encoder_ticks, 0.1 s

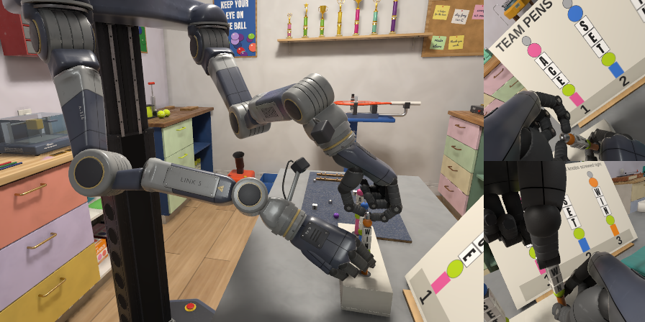R joints 4 31 -42 55 -12 -19 91, 666 21 78, 38 65 -66, 91 -39 14, 0, tips 15 35 124, 16 56 125, 7 45 64, -10 43 56, -22 42 51. L joints -20 54 -13 47 -20 -79 56, 662 25 159, 0 0 -100, -89 -45 0, 0, tips 10 -36 106, 25 -56 108, 6 -45 79, -10 -41 70, -22 -40 62. Torso joints 667. Base. Camera 826 -493 412, -64 72 -28, 75 66 -2
2093,2405,1571,2671,1916,1832,3086,0,15,35,124,16,56,125,7,45,64,-10,43,56,-22,42,51,1822,2660,1901,2588,1822,1148,2690,0,10,-36,106,25,-56,108,6,-45,79,-10,-41,70,-22,-40,62,667,0,0,2048

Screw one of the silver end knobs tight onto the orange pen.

2095,2404,1570,2673,1917,1831,3084,0,15,42,122,17,49,123,7,45,64,-10,43,56,-21,42,51,1822,2660,1901,2588,1822,1148,2690,0,7,-35,106,28,-57,108,6,-45,79,-10,-41,70,-21,-40,62,667,0,0,2048
